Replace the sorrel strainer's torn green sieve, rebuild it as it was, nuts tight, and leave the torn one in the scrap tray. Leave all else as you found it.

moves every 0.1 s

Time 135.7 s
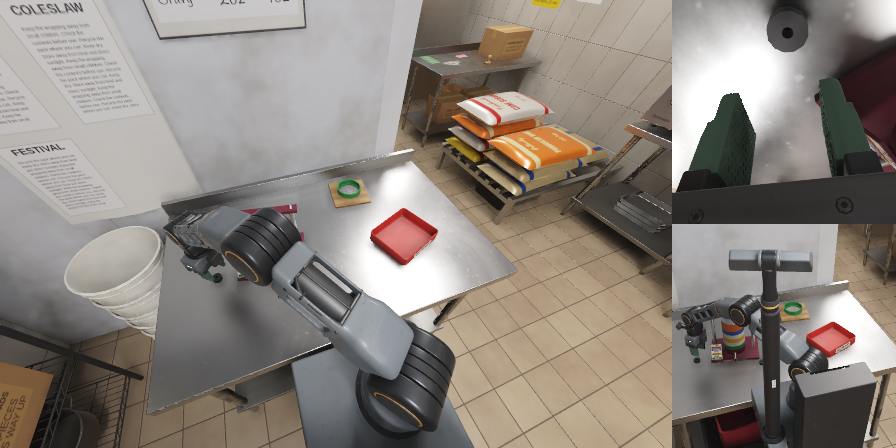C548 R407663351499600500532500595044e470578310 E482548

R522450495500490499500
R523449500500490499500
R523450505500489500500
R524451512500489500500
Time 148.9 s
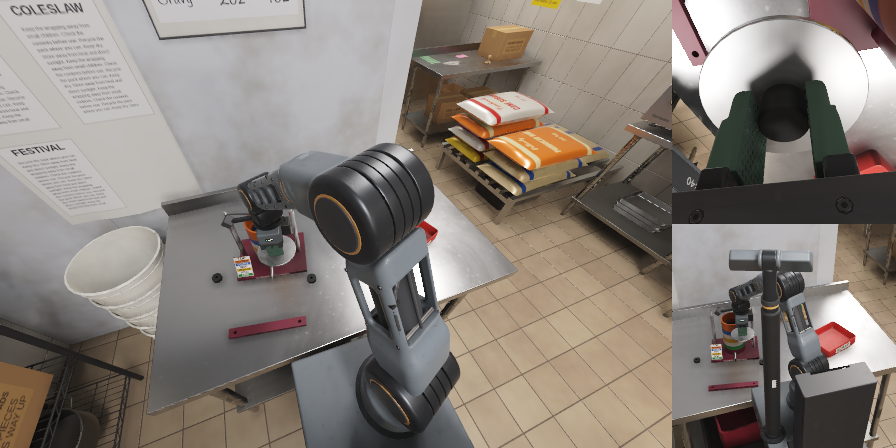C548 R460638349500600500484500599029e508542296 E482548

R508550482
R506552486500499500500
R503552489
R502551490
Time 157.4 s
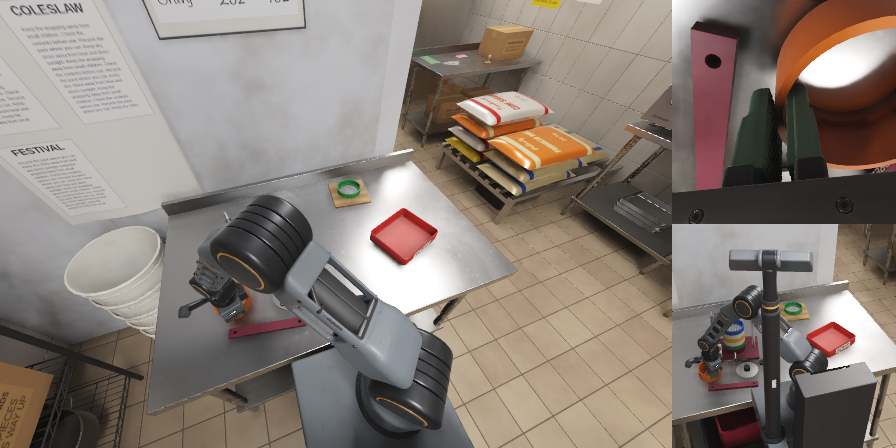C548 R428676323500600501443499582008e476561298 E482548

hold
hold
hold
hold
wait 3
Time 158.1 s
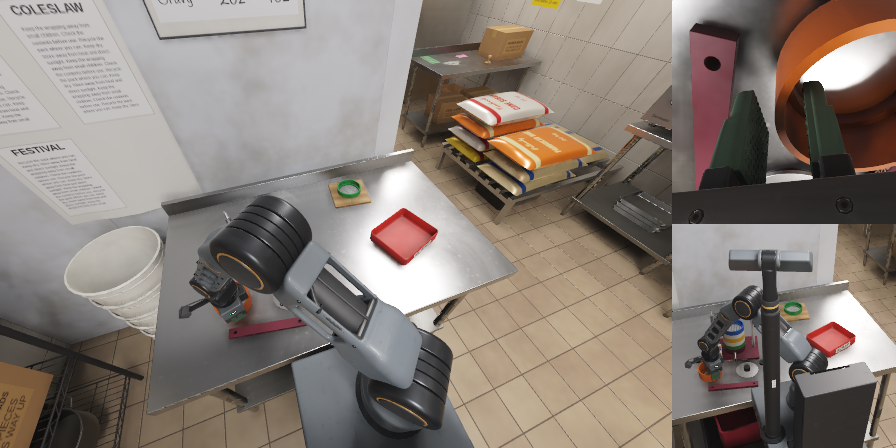C548 R428677323500600501443500582026e476561298 E482548

R501493500
R501486501
R502481504499502500500
R504479509499504500500
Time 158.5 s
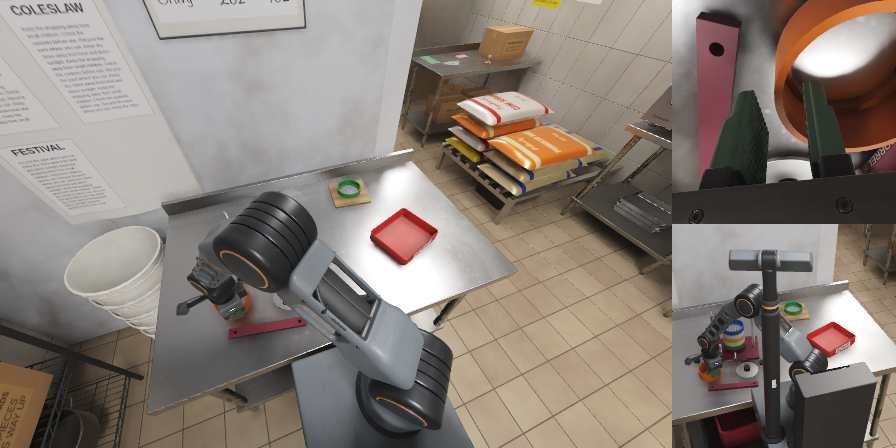C548 R429673323500600501444500583026e479559297 E482548

R507474518500507500500
R511470526500509500500
R512472529500509500500
R511475529500509500500
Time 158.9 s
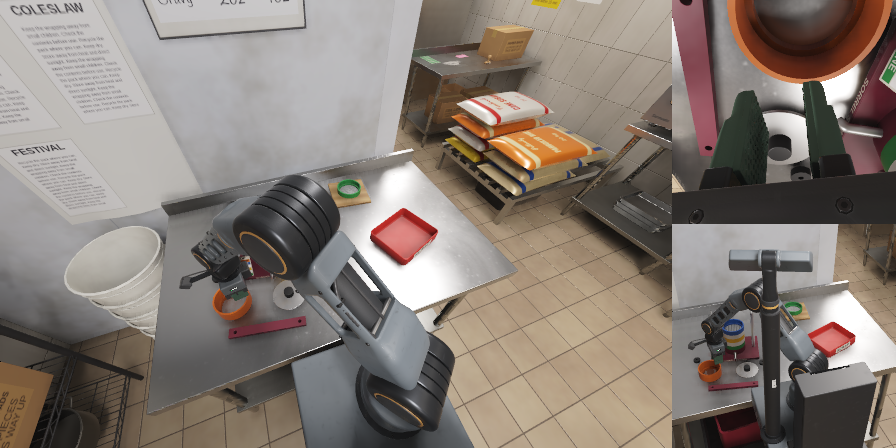C548 R433660333500600500454500589026e486554299 E482548

R512475532500510500500
R515472537500511500500
R517470541500511500500
R517470542500511499500
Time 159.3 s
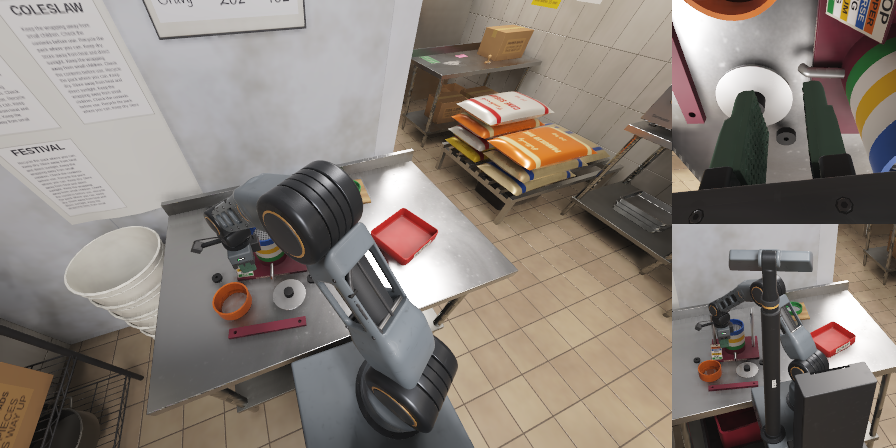C548 R439648348499600500469500595026e493551303 E482548

R516473540501511499500
R515477536501511500500
R511485527500508500500
R507493517500504500500
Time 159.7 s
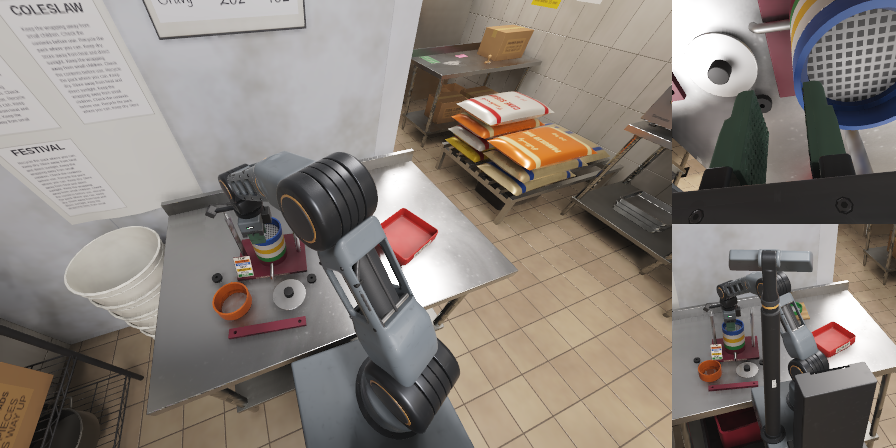C548 R445638363500600500484500599026e496551307 E482548

R503499508500502500500
hold
hold
hold
hold
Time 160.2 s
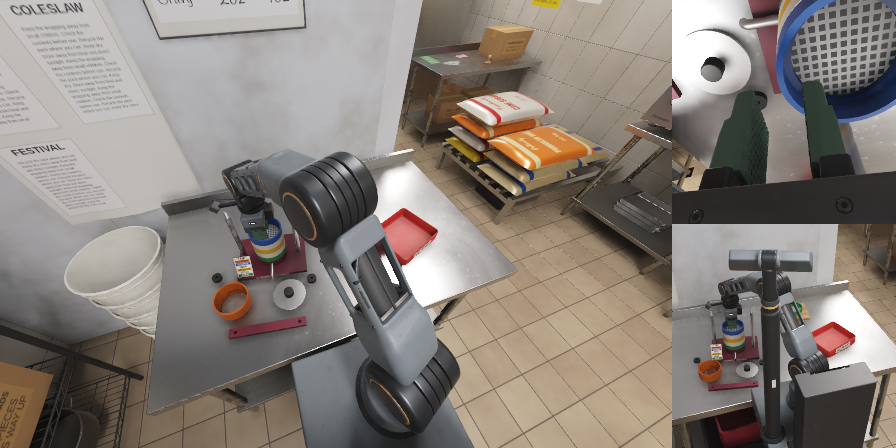C548 R446638366500600500485500599026e497552308 E482548

R500506500
R500513500
R500519500
R500521500
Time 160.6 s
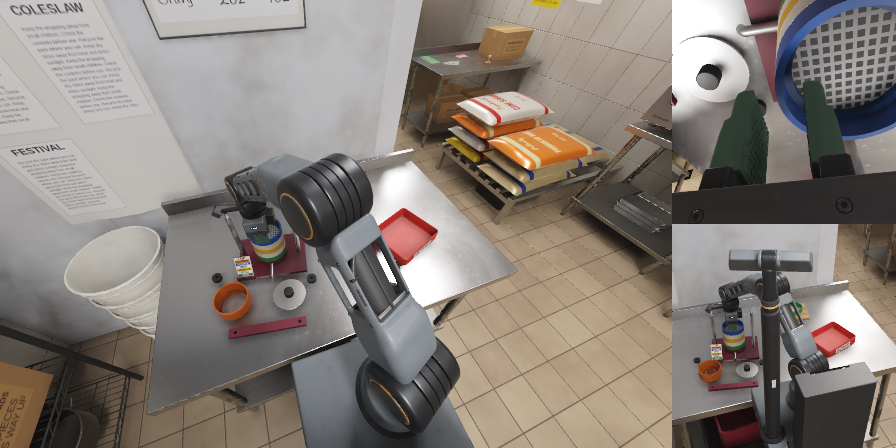C548 R446644366500600500485500599026e496553309 E482548

R500520500
R500515500
R500508500
hold
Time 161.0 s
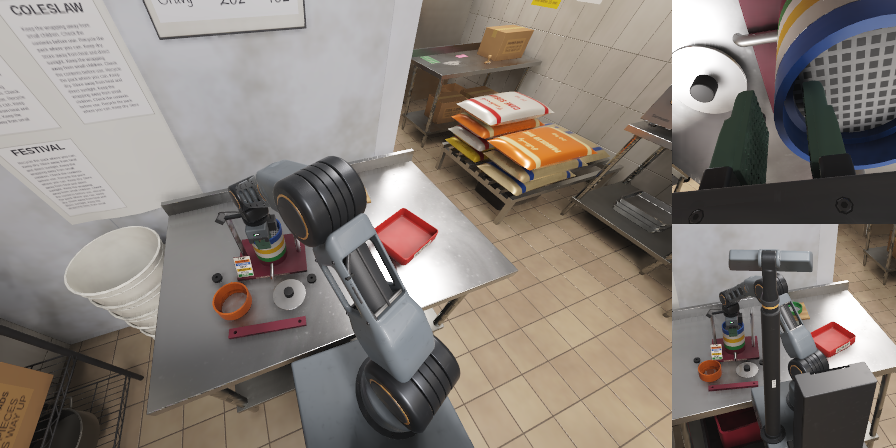C548 R446649365500600500485500599026e494555311 E482548

hold
R500499500500500500474
hold
hold
hold
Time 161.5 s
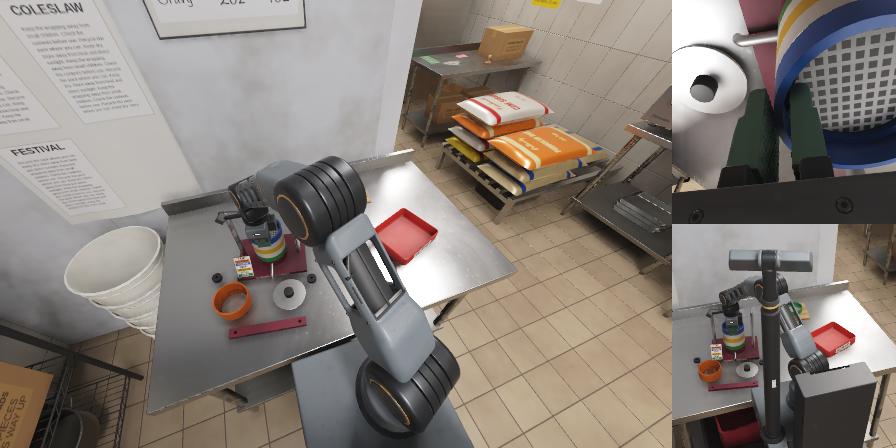C548 R446649365500600500485500599009e494555311 E482548

hold
hold
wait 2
R501496500
R500490500
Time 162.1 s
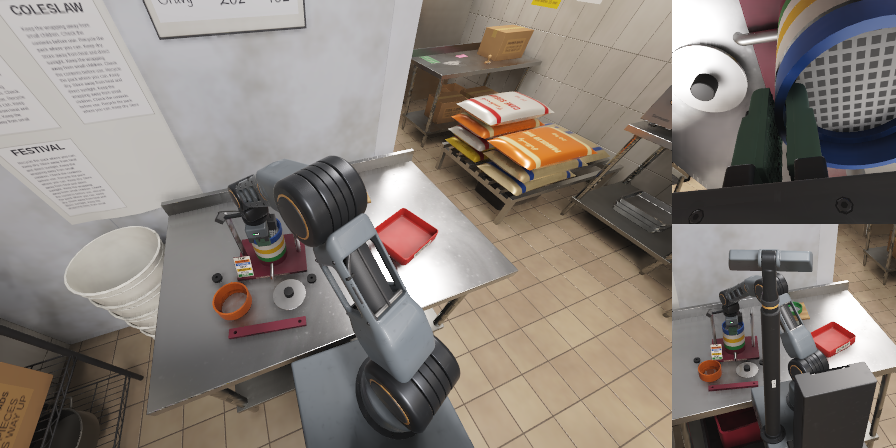C548 R446648365500600500485500599008e494555311 E482548

R500484498500499500500
R498482494500498500500
R494484481500494500500
R488489466500491500500
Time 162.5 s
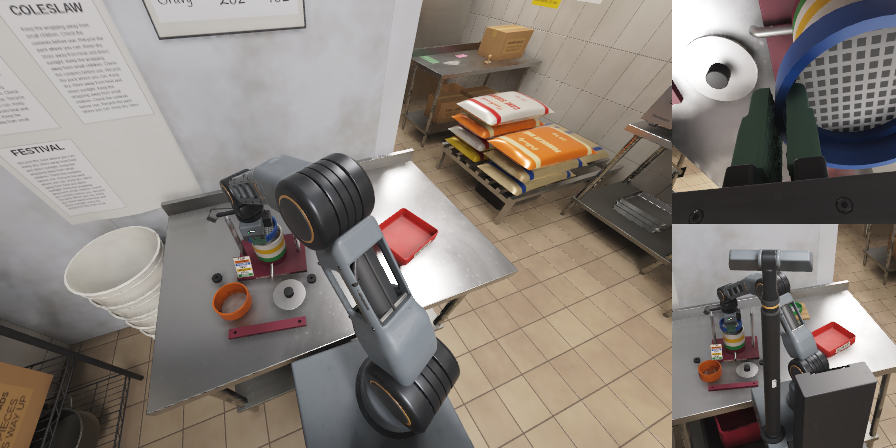C548 R444641360500600500479500598008e496552307 E482548

R485498455500489500500
R483507451500489500500
R483517453500488500500
R482524456500488500500
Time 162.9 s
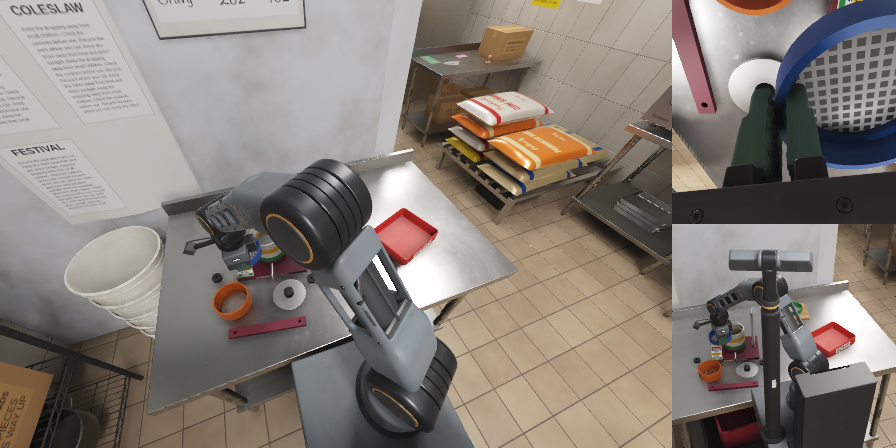C548 R437646340500600501462499593008e494548299 E482548

R482531459500488500500
R483535463500488500500
R485536470499489500500
R488534478499490500500
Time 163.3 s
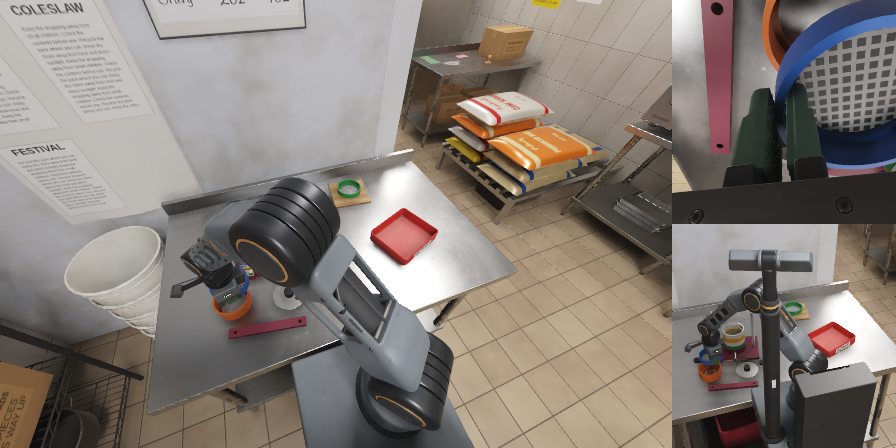C548 R430661325501600500447500585008e485553296 E482548

R493527487500493501500
R497518495
R500509499
R500502501500500500500
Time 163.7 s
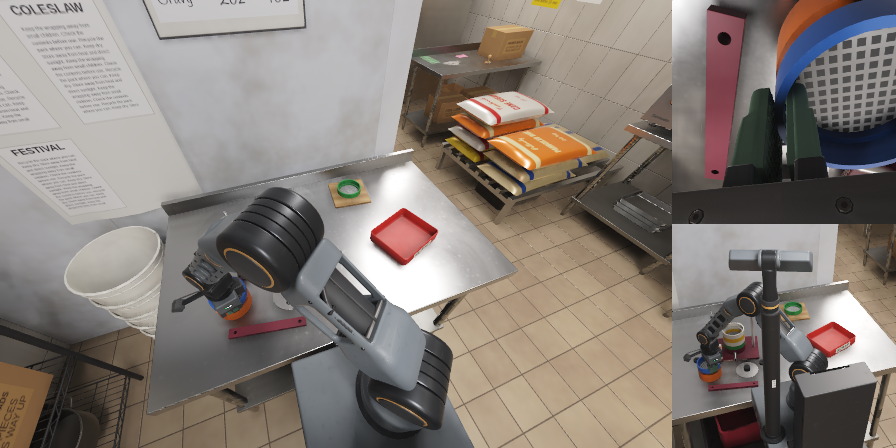C548 R428668323500600500443500582008e481557296 E482548

hold
hold
R500503500
R500507500
R501508500
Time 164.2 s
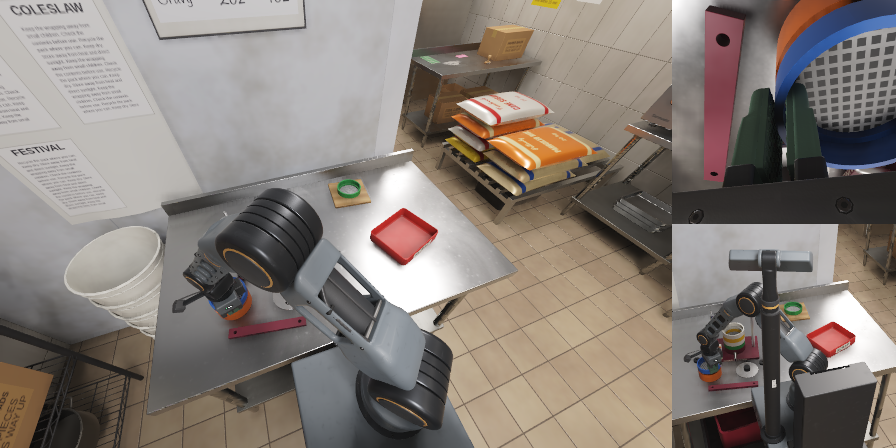C548 R428669323500600500443500582008e480557296 E482548

R501507500
R500505500
hold
hold
R500502500500500500518
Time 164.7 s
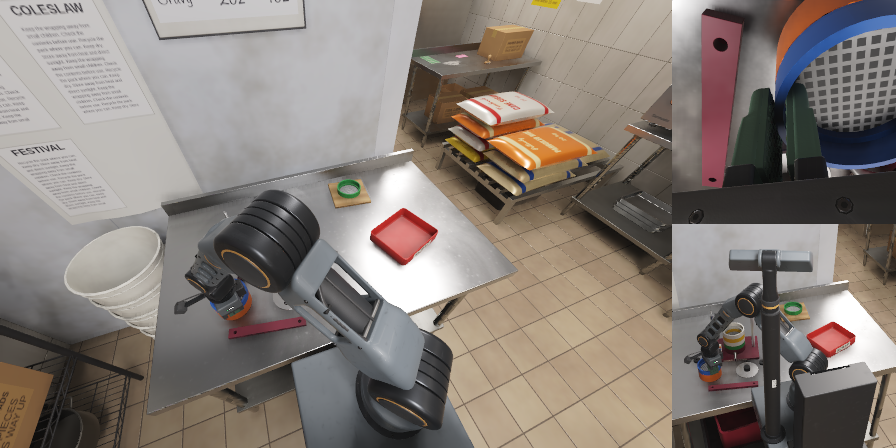C548 R428671323500600500443500582008e479558297 E482548

hold
hold
hold
hold
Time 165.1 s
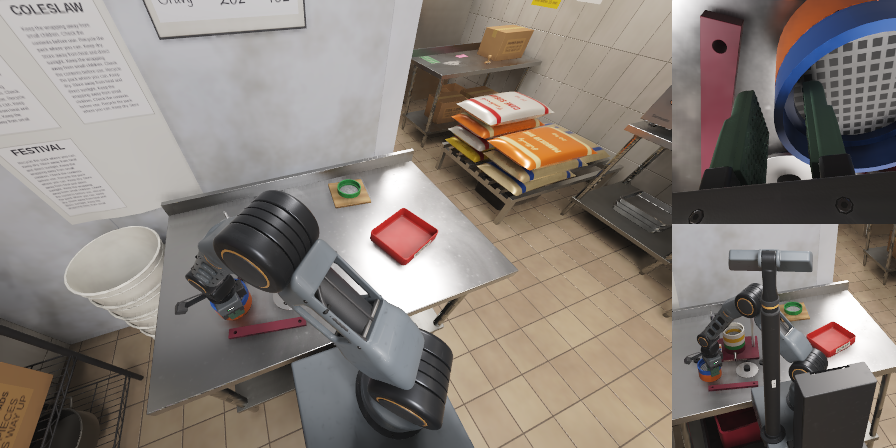C548 R429671323500600500443500582026e479558297 E482548

hold
R500499500
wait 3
R500494500
R500488500
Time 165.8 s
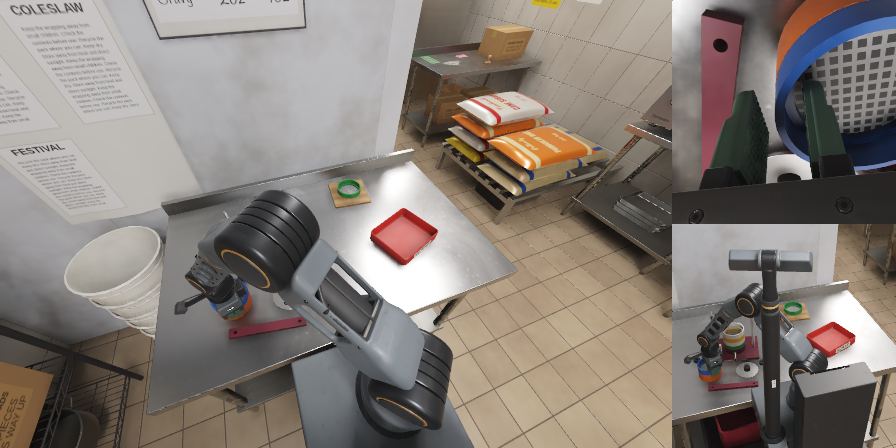C548 R429670323500600500443500582026e480558297 E482548

R501484502500501500500
R503483507500503500500
R507480517500506500500
R511478527500509500500
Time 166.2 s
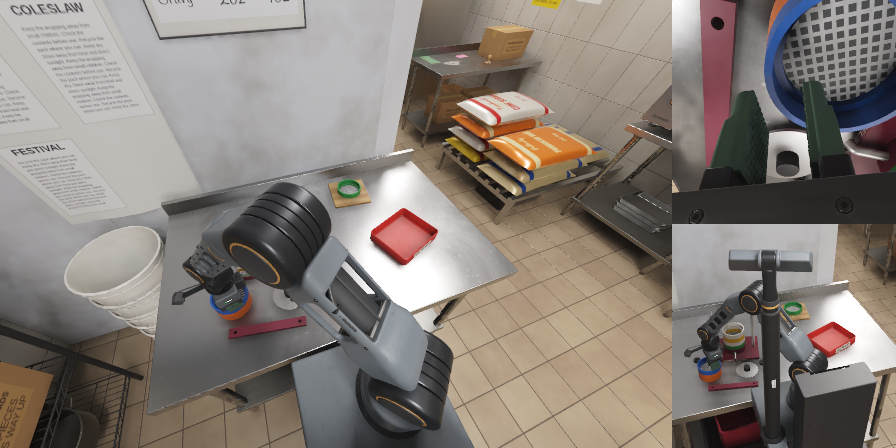C548 R430663326500600500447500585026e484554297 E482548

R513478532500510500500
R513479533500510500500
R514480535500510500500
R515481538500511500500
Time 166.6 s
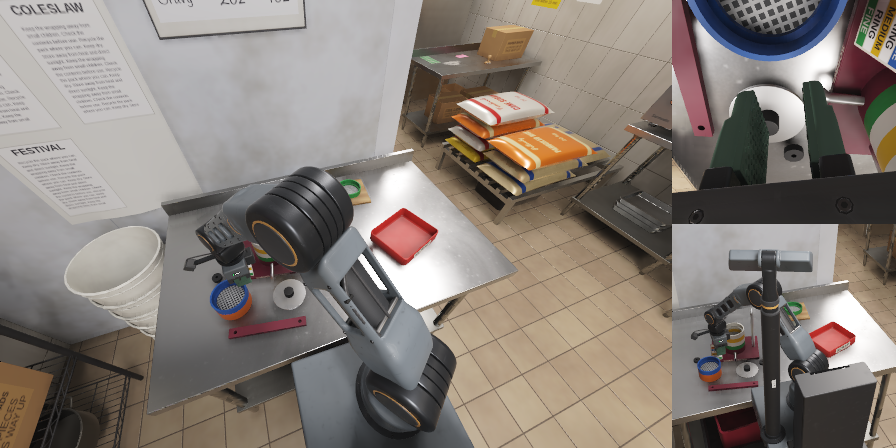C548 R436653341500600500461500592026e490552301 E482548

R516481540500512500500
R517480541500512499500
R516482540500511499500
R514487535501510500500
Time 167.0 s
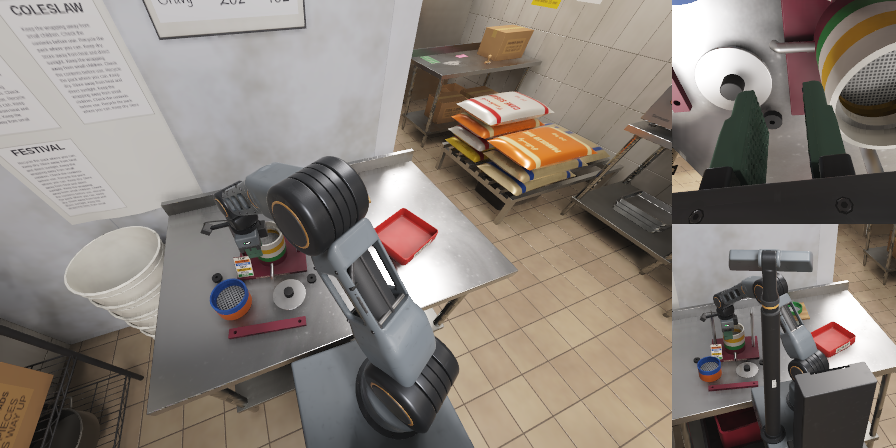C548 R443645358500600500477500597026e494552306 E482548

R510493526501508500500
R507498516500505500500
hold
R501500502
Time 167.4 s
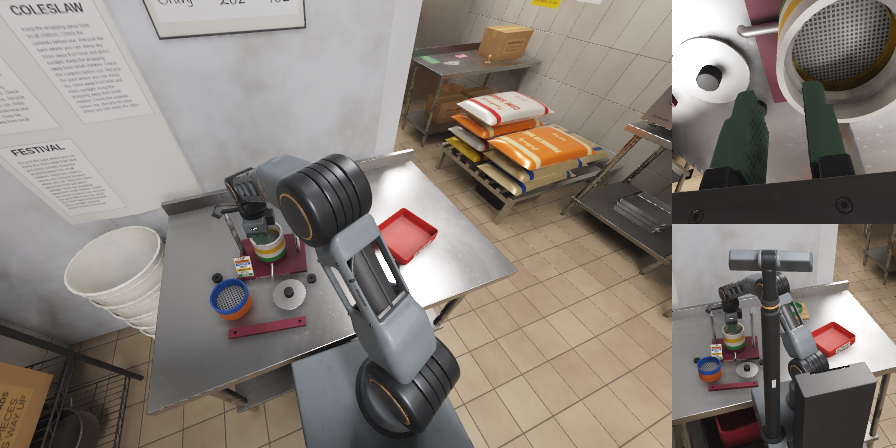C548 R446643365500600500485500599026e495553310 E482548

hold
hold
R500507500
R500513500
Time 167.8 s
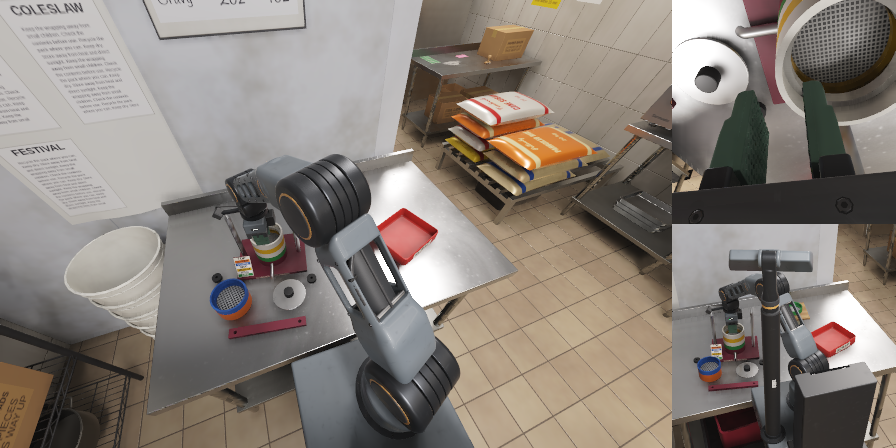C548 R446645366500600500485500599026e495554310 E482548

R500519500
R500521500
R500519499
R500514500
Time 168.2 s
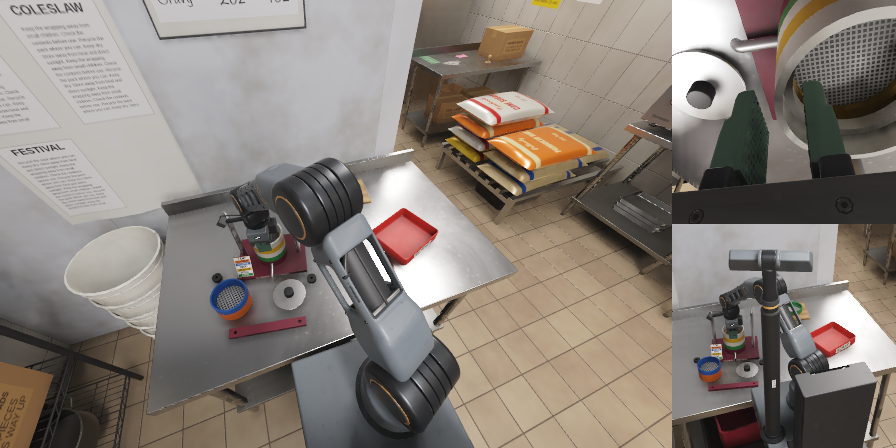C548 R446653365500600500485500599026e493557312 E482548

R500507500
hold
R501500500
R501500500500500500474
R500500500
hold
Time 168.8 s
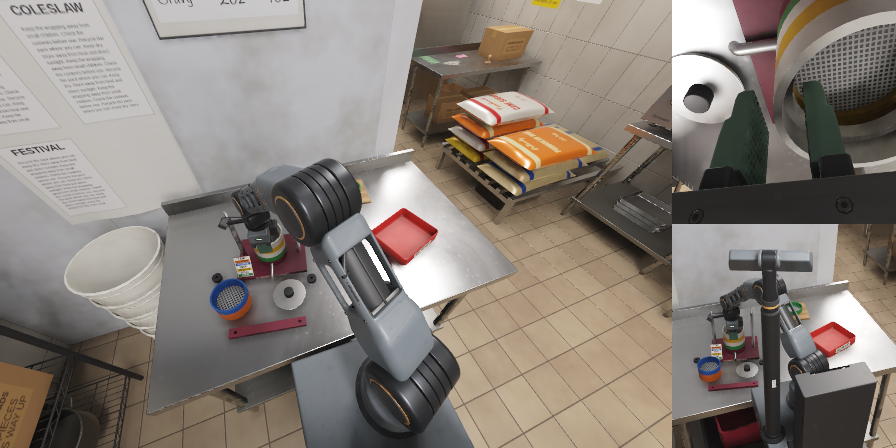C548 R446654365500600500485500599025e493557313 E482548

hold
hold
hold
hold
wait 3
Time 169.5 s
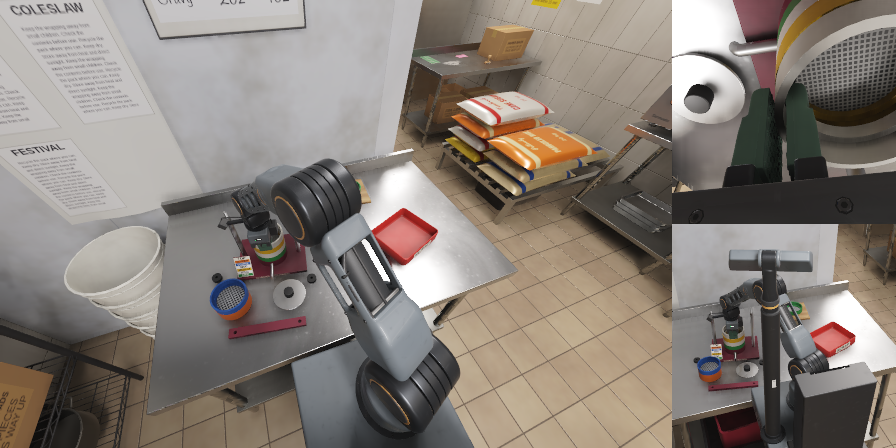C548 R446654365500600500485500599008e493557313 E482548

R500495500
R500491500
R500487499
R498486496500498500500
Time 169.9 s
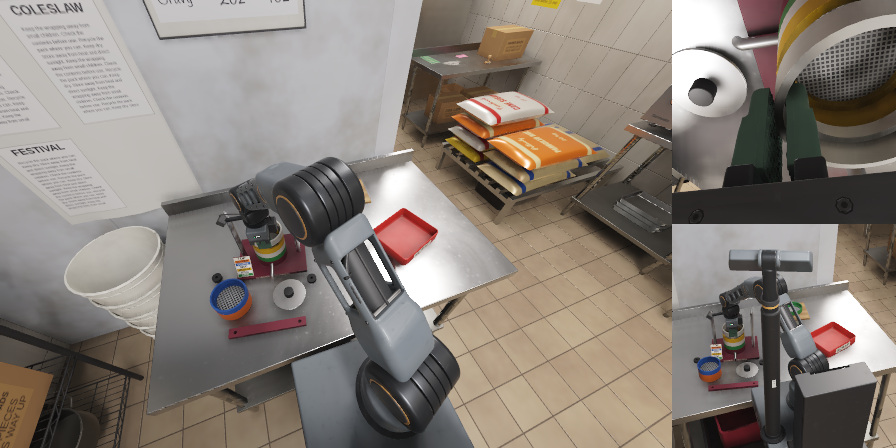C548 R446650365500600500485500599008e493556312 E482548

R494489485500495500500
R489495473500492500500
R484499461500489500500
R481502453500487500500
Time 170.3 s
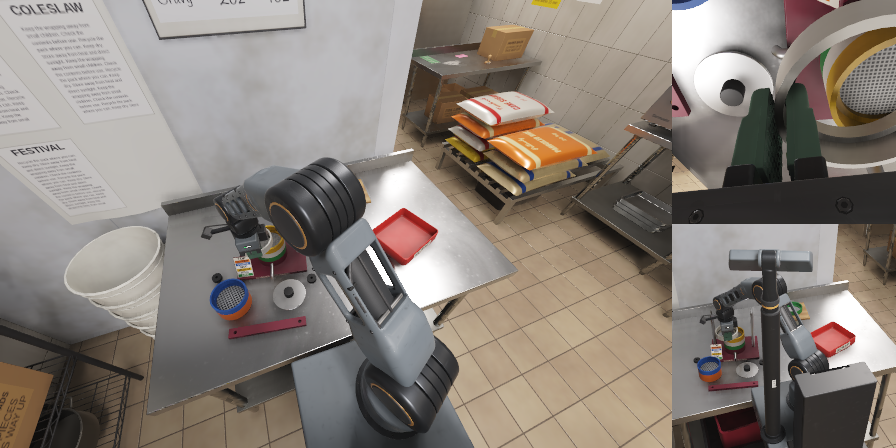C548 R441649352500600500472500596008e493552306 E482548

R481504451500487500500
R481506453500487500500
R483512459500487500500
R485517463500488500500
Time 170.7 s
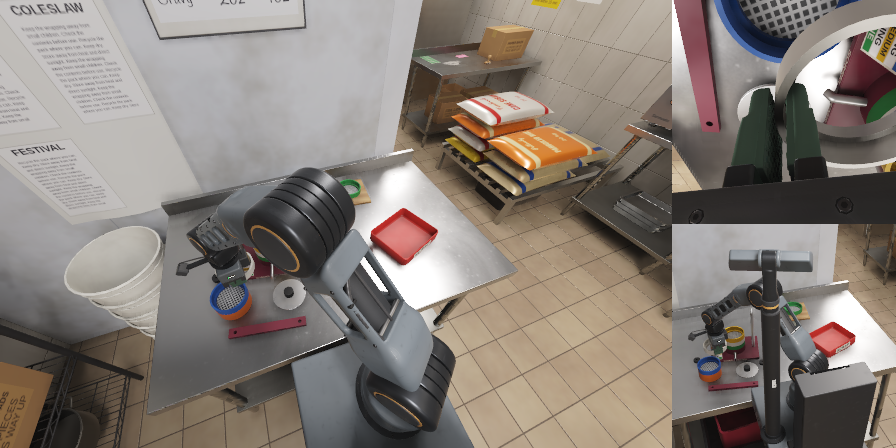C548 R433653333501600501454500589008e490551298 E482548

R487520467500489500500
R489521471499491500500
R493518482499494501500
R497513493500497501500
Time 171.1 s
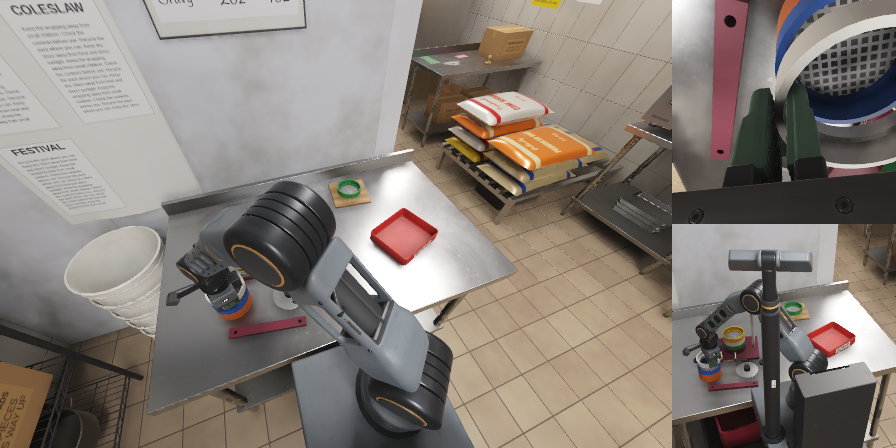C548 R429661323500600500444500583008e484553295 E482548

R500507499
R500502500
hold
hold
R500503501
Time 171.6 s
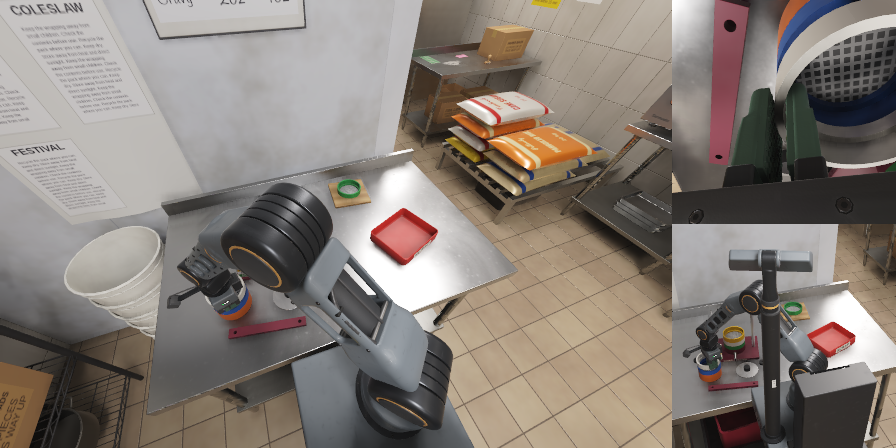C548 R429662323500600500443500582008e483554295 E482548

R500507501
R500509500
R500508500
R500504500
